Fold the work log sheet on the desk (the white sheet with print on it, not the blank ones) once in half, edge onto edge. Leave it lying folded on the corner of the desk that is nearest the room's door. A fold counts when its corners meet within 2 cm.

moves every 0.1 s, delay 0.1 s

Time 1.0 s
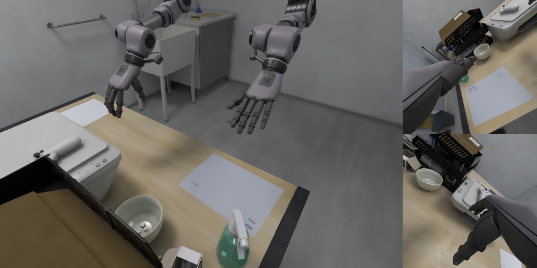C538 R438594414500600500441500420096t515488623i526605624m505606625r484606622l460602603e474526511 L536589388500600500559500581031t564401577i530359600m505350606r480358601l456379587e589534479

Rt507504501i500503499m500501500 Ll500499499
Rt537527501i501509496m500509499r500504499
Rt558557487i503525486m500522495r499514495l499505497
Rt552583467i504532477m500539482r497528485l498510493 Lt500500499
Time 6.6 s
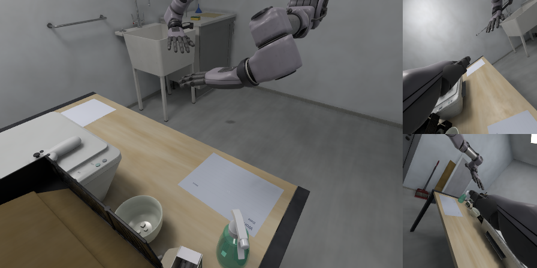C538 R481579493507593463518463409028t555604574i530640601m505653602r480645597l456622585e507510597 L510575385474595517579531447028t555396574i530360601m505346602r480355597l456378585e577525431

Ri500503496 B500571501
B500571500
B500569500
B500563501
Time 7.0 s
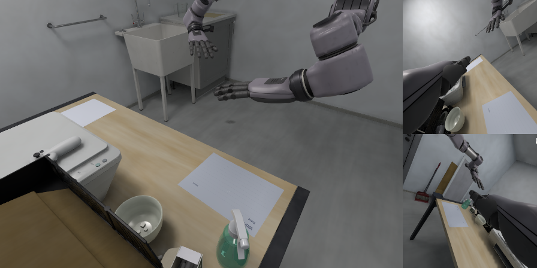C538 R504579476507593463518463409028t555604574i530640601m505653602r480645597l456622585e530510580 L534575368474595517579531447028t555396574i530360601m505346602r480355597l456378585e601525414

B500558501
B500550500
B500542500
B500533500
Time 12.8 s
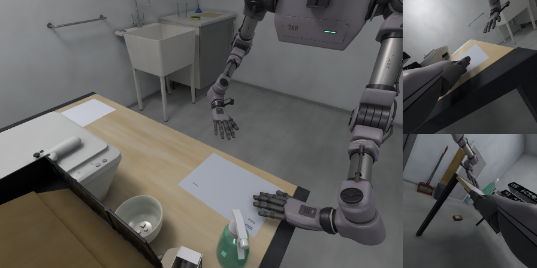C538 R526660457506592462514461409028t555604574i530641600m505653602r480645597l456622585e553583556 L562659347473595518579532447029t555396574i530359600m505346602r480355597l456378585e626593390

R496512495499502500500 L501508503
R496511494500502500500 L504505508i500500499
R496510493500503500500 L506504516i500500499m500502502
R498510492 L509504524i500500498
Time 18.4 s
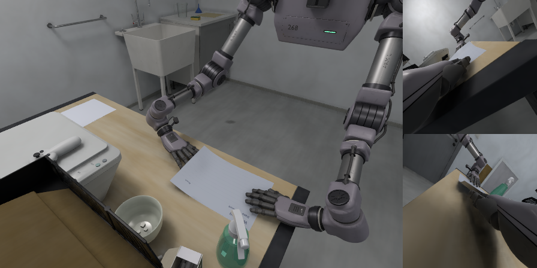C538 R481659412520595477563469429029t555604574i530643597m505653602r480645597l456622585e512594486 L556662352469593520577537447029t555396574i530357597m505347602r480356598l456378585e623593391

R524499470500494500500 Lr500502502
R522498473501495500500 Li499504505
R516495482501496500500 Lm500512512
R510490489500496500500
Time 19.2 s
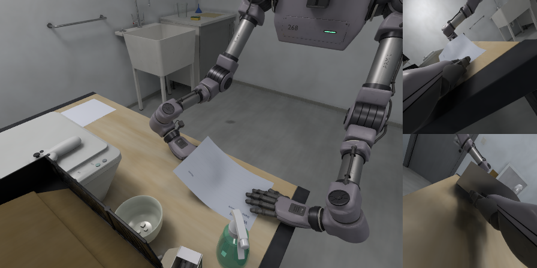C538 R492652398523595479571470437029t555604574i530643597m505653602r480645597l456622585e518595474 L556662352469593520577537447029t555396574i530357597m505347602r480356598l456378585e623593391

R515478489500498499500
R518480487500497500500
R521484485 Lr500501502
R524488483 Li499505504
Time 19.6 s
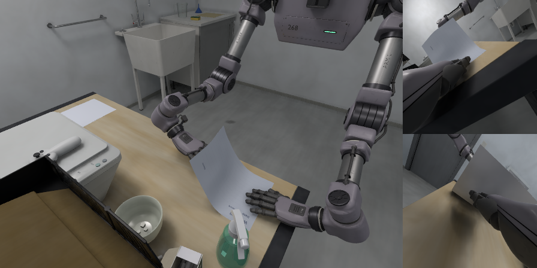C538 R498643393523595480573469439029t555604574i530643597m505653602r480645597l456622585e522596472 L556662352469593520577537447029t555396574i530357597m505347602r480356598l456378585e623593391

R527492482500499499500
R529496482 Lr500501500
R529501481 Lr500502501
R529506481
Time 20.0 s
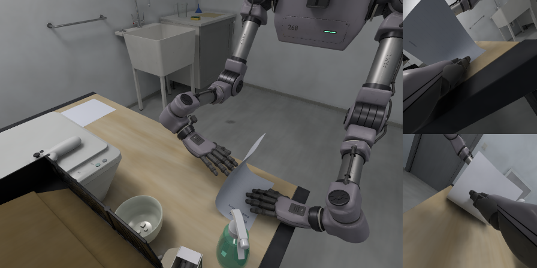C538 R508639385524595480574469440029t555604574i530643597m505653602r480645597l456622585e530597467 L556662352469593520577537448029t555396574i530357597m505346602r480355598l456378585e623593391

R526512484 Lr500501501
R522516487 Li499504505
R515518492
R511518494
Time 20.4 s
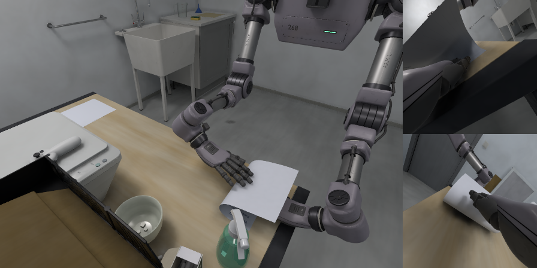C538 R519643378524595481574469440029t555604574i530643597m505653602r480645597l456622585e538597461 L556662352469593520577537448029t555396574i530357596m505346602r480356597l456378585e623593391

R507513496 Lm500513512
R503506499
Li499504505
hold
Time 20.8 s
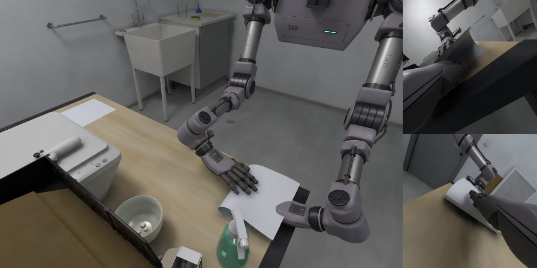C538 R522648376524595481574469440029t555604574i530643597m505653602r480645597l456622585e540596459 L556662352469593520577537448029t555396574i530357597m505346602r480356597l456378585e623593391

hold
hold
hold
R500500500
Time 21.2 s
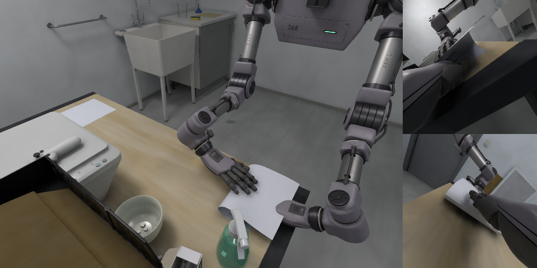C538 R522648376524595480574469440029t555604574i530643597m505653602r480645597l456622585e539597459 L556662352469593520577537448030t555396574i530357597m505346602r480356598l456378585e623593391

hold
hold
hold
hold
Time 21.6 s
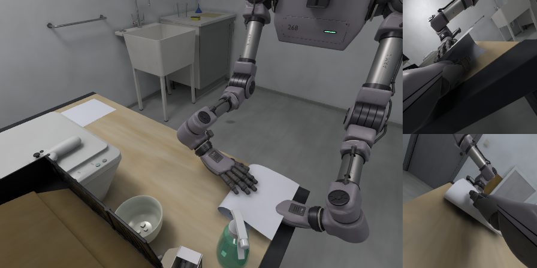C538 R522648376524595480574469440029t555604574i530643597m505653602r480645597l456622585e539596459 L556662352469593520577537447030t555396574i530357597m505346602r480356598l456378585e623593391

Lr500500501
Lm500513513
L503500502
L504489502i499505505
L505486500r500500499
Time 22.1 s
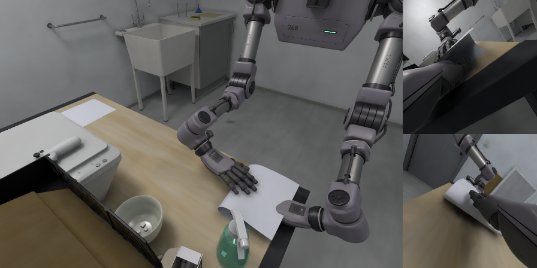C538 R522648376524595480574469440029t555604574i530643597m505653602r480645597l456622585e539596459 L557661352470593520577536447028t555396574i530358598m505348603r480355598l456378585e623594392

L507489498498499497500i500499498m500508507
L512494492499498498500i500496496r500500499
L520497487500497499500i501496496r500501500
R500503501501500500500 L520501487i500497497m500493494r500501500
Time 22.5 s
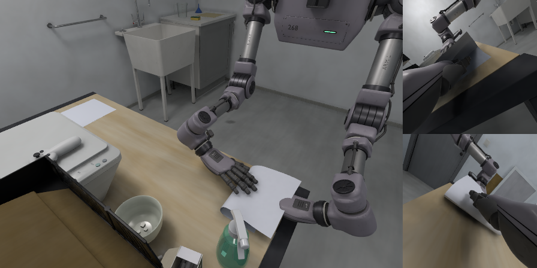C538 R522648376524595480574469440029t555604574i530643597m505653602r480645597l456622585e539596459 L560657351472594518579533448022t555396574i530360600m505359614r480358601l456378585e627596394

R499506501 L513503492500498500500m500491492r500497496
R496510502502499499500 L505508497m500491491
R495512503502499498500 L501515500m500494493
R494513504 L500516499
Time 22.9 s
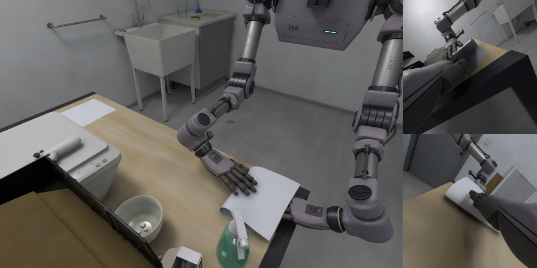C538 R522650377525595482574469440029t555604574i530643597m505653602r480645597l456622585e538596458 L566658347472594517580533451027t555396574i530357597m505351607r480359603l456378585e631596392

R493512505501499499500 L500513499m500498498r500497496
R492512508 L501511501r500499498
R491513510502500500500 Lr500500499
R492516510i500499501l501496505 Li500503503m500503504r500504503
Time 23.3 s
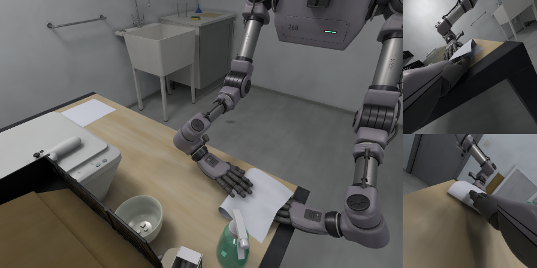C538 R519655378527595483575468441030t555604574i530644596m505653602r480645597l455625581e534594458 L565662347470594518579535450032t555396574i531355594m505344599r480354596l456378585e629594390

R493519510l501494507 Li500503504m500504505r500501500
R495519510i499496505r500498503l502493508 Li499504505r500504503
R499516508i499494507r500498503l501494507 Lm500505506r500501500
R503512505i499493509r500498502 Li499504505r500504503
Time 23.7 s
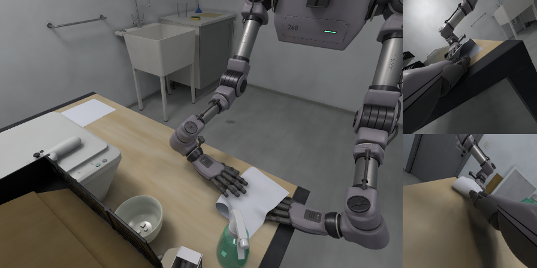C538 R515658381528594482574466441032t555604574i531648591m505655600r480646596l456621586e530594459 L565662347469593518579536450032t555396574i531355595m505344599r480354597l456378585e629594389

Li499504505m500506506r500504502
Ri500499501l500499501 Li499505505r500500498
Rr500499501 Li499505505m500506507r500500497
Ri500500501 Li499505506
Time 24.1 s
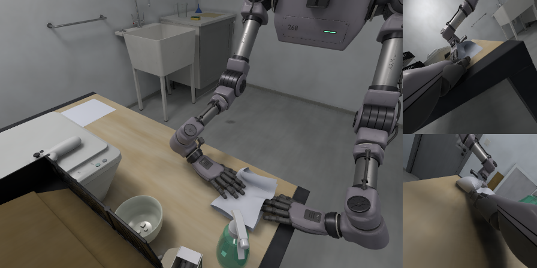C538 R515660382528595483574468441029t555604574i530642598m505654601r480645597l456620588e530593459 L565662347469593518579536450031t555396574i530355595m505345599r480355596l456378585e629594389

Ri500500501m500499502l500501500 Lm500507508r500500499
Li499506507m500508509r500499501
Rm500498502l500501500 Li499507508m500509509r500499501
Ri500499501l500501499 Lm500509510r500500502
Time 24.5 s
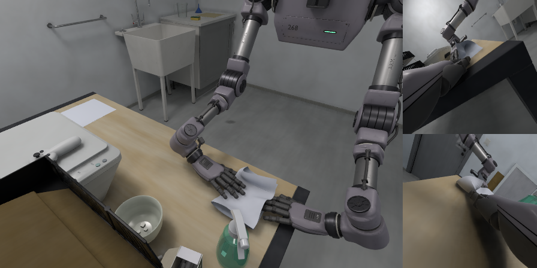C538 R515660382528595483574468440030t555604574i530643597m505655601r480645597l456622586e530593458 L565662347469593519579536451031t555396574i531355595m505344599r480354594l456378585e629594389

Ri500499500l500501498 Lr500502503
Ri500499500r500499502 Li499507508m500509510
Ri500499500m500498503l500501498 Lm500510510
Ri500499499m500498503r500498502 Li499508508m500510510
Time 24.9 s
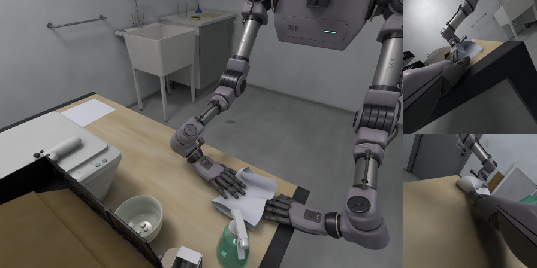C538 R515660381528595483574468441030t555604574i530643597m505654601r480645597l456621587e530593458 L565662347469593519579536451031t555396574i530356596m505345600r480354596l456378585e629594389

Ri500499499 Lm500510510r500501501
Ri500499499m500497502l500502496 Lm500510510
Ri500499498r500499501l500502496
Ri500500497r500499501l499503495 Lm500510511
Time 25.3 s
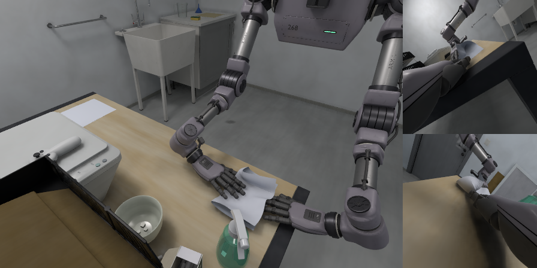C538 R515660381528595483574468441030t555604574i530643597m505654602r480645598l456621587e530593458 L565662347469593519579537450030t555396574i530357596m505346601r480355597l456378585e629594389

Ri500502494m500497503l499503493
Ri500502497l499504493
Ri500502500m500497504 L503507501i499508508m500511511
Ri500501501m500497505l500499502
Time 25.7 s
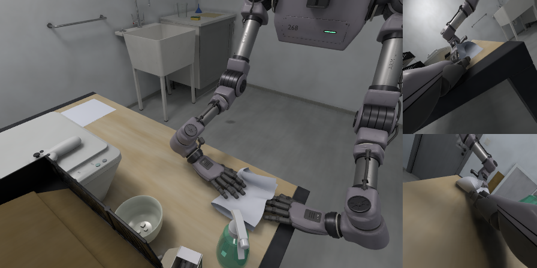C538 R515661382528595483574468441030t555604574i531644593m505654600r480645597l455624582e530593458 L565662347468593519579537451030t555396574i530357596m505346601r480355597l456378585e629594389

Ri500499503m500496505r500498503l501497506
Ri500498503r500497503l501497505 Lm500511511
Rm500495505
Rl500500499
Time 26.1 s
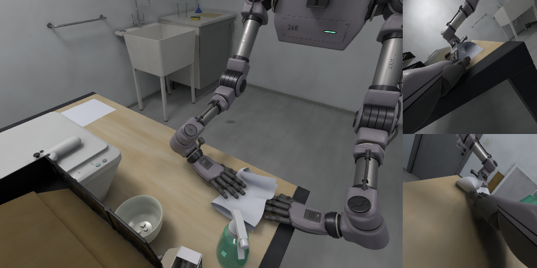C538 R515660382528595483574468441031t555604574i530645596m505654601r480645597l455623584e530593458 L565662347468593519579537451030t555396574i530357597m505346601r480355597l456378585e629594389

R502503502m500495505l500501499 Lm500512511
Rr500498503l500502497
Rm500495506
Rl500502497
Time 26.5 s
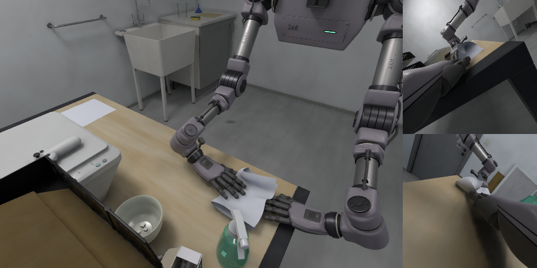C538 R515660381528595483574468441030t555604574i530644597m505654601r480645597l456622586e530593458 L565662347468593519579537450029t555396574i530357597m505346601r480355597l456378585e629594389

Rl500501497 Li499507508m500512512
Rl500501497
Rl500501497
Rl500502496
Rl499503494
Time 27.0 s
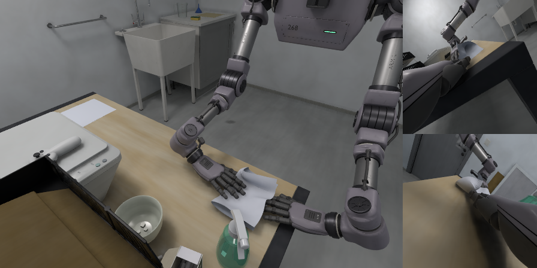C538 R515660381528595483574468441030t555604574i530644597m505654602r480645598l456622586e530593458 L565662347468593519579537450030t555396574i530357597m505346601r480355597l456378585e629594389

R502503502l499504492
R502498502m500495506l499503495
R502490501501500502500r500497502l500501498
R501481501500500502500r500499501l500499500
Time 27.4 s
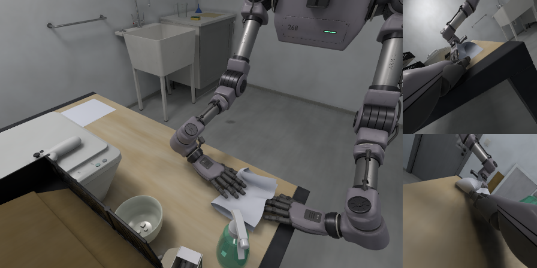C538 R516659382527595484574468440029t555604574i530644597m505652604r480643599l455624583e530594459 L565662347468593519579537450030t555396574i530357597m505346601r480355597l456378585e629594389

R498474501499501502500m500499501r500502498 Lm500513513
R493472505499501502500m500503496l500501499
R488474510498502501500m500504495
R481478516499502501500
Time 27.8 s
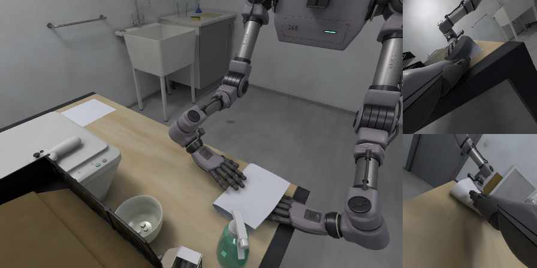C538 R514649383524595482574469440028t555604574i530644597m505651605r480645598l456622586e533596463 L565662347468593519579537451030t555396574i530357597m505346602r480355597l456378585e629594389

R474484521500502500500l500501498
R469493524500502500500
R467501526500503500500 Li499508507
R470510524500503500500l500501499
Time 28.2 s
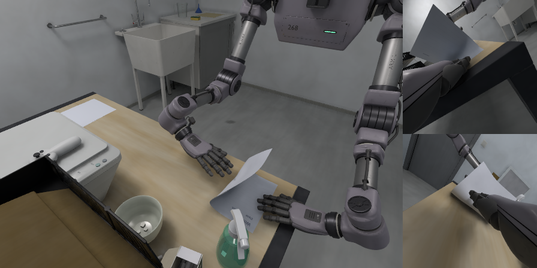C538 R502643391523595480572469438030t555604574i530644597m505653602r480645598l456622586e527598471 L565662347468593519579537451029t555396574i530357597m505346602r480355597l456378585e629594389

R472518522
R478523518500502500500 Li499507507
R486525513500502500500l500501498
R494524507500502500500
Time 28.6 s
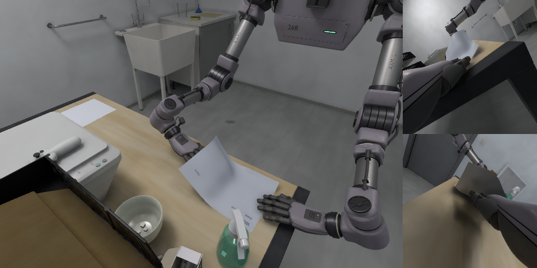C538 R492651399523595479570469435030t555604574i530644597m505653602r480645598l456623585e519596476 L565662347468593519579537451029t555396574i530358597m505347602r480355597l456378585e629594389

R497522504500502500500
R499515502l500501499 Li499506507
hold
Lm500513512
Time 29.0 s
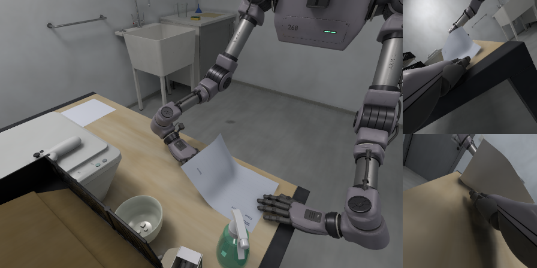C538 R490658400522595478568469434030t555604574i530644597m505653602r480645598l456622586e517595476 L565662347468593519579537451029t555396574i530357597m505346602r480355597l456378585e629594389

Rl500502498
hold
hold
Lm500513513
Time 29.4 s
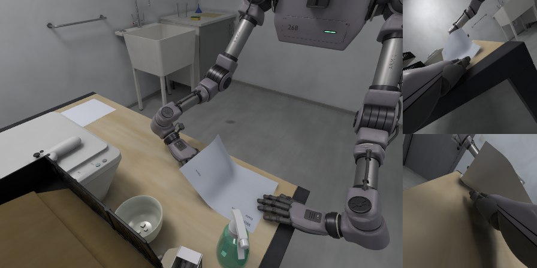C538 R490658400522595478569469434030t555604574i530644597m505653602r480645598l456623585e517595475 L565662347468593519579537451029t555396574i530357597m505347602r480355597l456378585e629594389

Li499506506
hold
Lm500514513
Lm500514512
R501500501
R504496501500499500500
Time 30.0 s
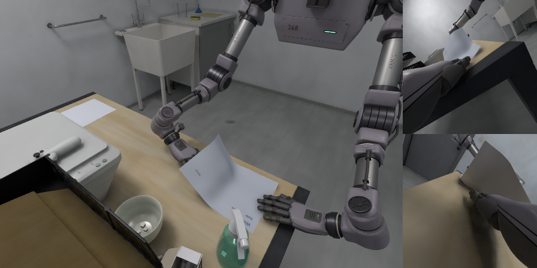C538 R490658400522595478569469434030t555604574i530644597m505653602r480645598l456623585e517595475 L565662347468593519579537451029t555396574i530357597m505347602r480355597l456378585e629594389

R508491500 Lm500514513
R512483499500498500500 Lm500513513
R516475499500498500500
R522470497500498500500 Lm500514514
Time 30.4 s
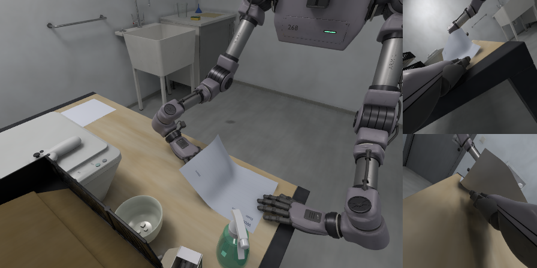C538 R493654400522595479570469435030t555604574i530644597m505653602r480645598l456623585e519596477 L565662347468593519579537451029t555396574i530357597m505347602r480355597l456378585e629594389

R527470494500498500500 Lm500514513
R530476488500497499500 Li499505506
R531483482500497499500
R532491478500497499500
